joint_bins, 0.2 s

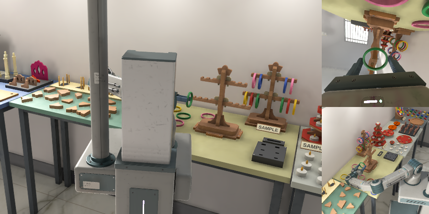R joints -46 93 -67 80 -8 76 99, 565 -114 131, -32 -95 0, 91 -31 -26, 76. Torso joints 512. Base. Camera -1018 -86 692, 93 6 -36, 8 -100 4

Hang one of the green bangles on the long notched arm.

129 128 128 131 128 123 128 167 128 128 128 128
